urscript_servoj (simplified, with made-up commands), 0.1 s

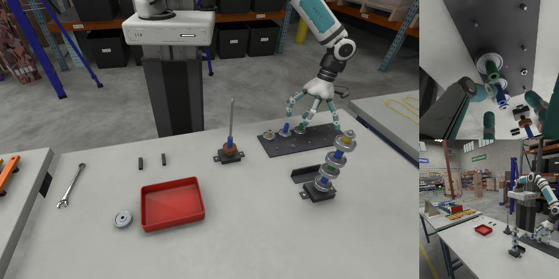R joints -74 70 62 -18 60 137, 299 585 77, 20 -25 -95, 57 -75 32, 68, tips 0 4 139, 110 -36 130, 36 49 147, -36 49 147, -110 -36 130. Torso joints 767. Base. Camera 999 274 575, -74 -6 -67, -7 100 -1
servoj([-1.2872, 1.2203, 1.0825, -0.3105, 1.0509, 2.3926])
rq_move(145)
set_thumb([0.000, 0.004, 0.139])
set_index([0.110, -0.036, 0.130])
set_middle([0.036, 0.049, 0.147])
set_ring([-0.036, 0.049, 0.147])
set_little([-0.110, -0.036, 0.130])
set_torso([0.767])
set_base([0.000, 0.000, 0.0000])

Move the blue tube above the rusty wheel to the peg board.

servoj([-1.2479, 1.1324, 1.2540, -0.3705, 0.9921, 2.4104])
set_index([0.111, -0.036, 0.129])
set_middle([0.036, 0.050, 0.147])
set_little([-0.111, -0.036, 0.129])
